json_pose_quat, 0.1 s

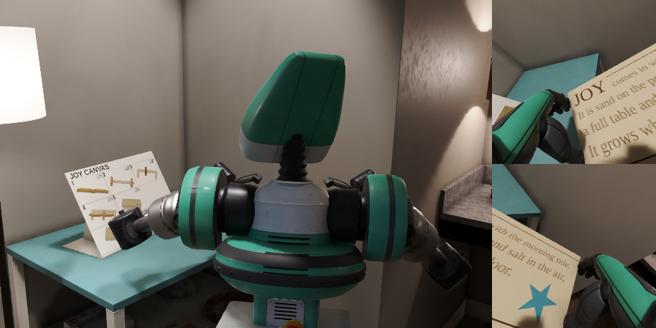R 539 -166 97, 1 11 -99, 100 -8 0, 86, tips 7 -2 124, 16 100 125, 3 97 125, -13 98 122, -28 99 105. L 539 198 97, 0 -12 -99, -100 -8 1, 84, tips 7 1 124, 16 -99 125, 4 -97 125, -13 -99 122, -28 -97 106. Base. Camera -1017 -44 676, 96 13 -23, 14 -99 1
{"right": {"position": [0.539, -0.166, 0.097], "rotation": [0.039, -0.733, -0.678, -0.040], "gripper": 0.086, "thumb": [0.007, -0.002, 0.124], "index": [0.016, 0.100, 0.125], "middle": [0.003, 0.097, 0.125], "ring": [-0.013, 0.098, 0.122], "little": [-0.028, 0.099, 0.105]}, "left": {"position": [0.539, 0.198, 0.097], "rotation": [0.042, 0.733, -0.678, 0.040], "gripper": 0.084, "thumb": [0.007, 0.001, 0.124], "index": [0.016, -0.099, 0.125], "middle": [0.004, -0.097, 0.125], "ring": [-0.013, -0.099, 0.122], "little": [-0.028, -0.097, 0.106]}, "base": [0.000, 0.000, 0.000]}

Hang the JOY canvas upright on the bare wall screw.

{"right": {"position": [0.538, -0.160, 0.099], "rotation": [0.040, -0.728, -0.683, -0.043], "gripper": 0.085, "thumb": [0.015, -0.003, 0.125], "index": [0.020, 0.096, 0.126], "middle": [0.004, 0.098, 0.125], "ring": [-0.012, 0.099, 0.122]}, "left": {"position": [0.538, 0.191, 0.099], "rotation": [0.043, 0.727, -0.683, 0.043], "gripper": 0.080, "thumb": [0.015, 0.000, 0.125], "index": [0.021, -0.095, 0.126], "little": [-0.028, -0.098, 0.105]}, "base": [0.000, 0.002, -0.018]}
